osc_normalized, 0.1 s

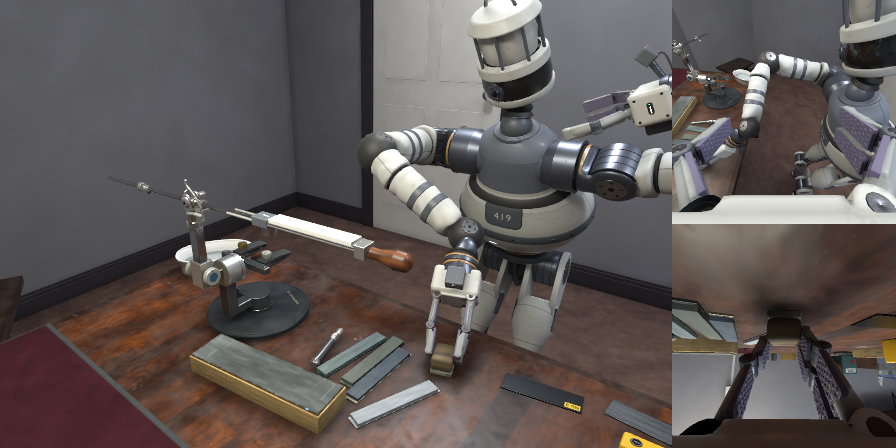R 551 95 38, 78 25 -57, -31 95 0, 35. L 278 179 383, -4 -92 -39, -99 -1 11, 120. Camera 1188 401 555, -70 -60 -38, -64 77 -3

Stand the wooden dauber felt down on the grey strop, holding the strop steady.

[0.000, 0.000, 0.000, 0.000, 0.000, 0.000, 0.60, 0.000, 0.000, 0.000, 0.000, 0.000, 0.000, -1.00]
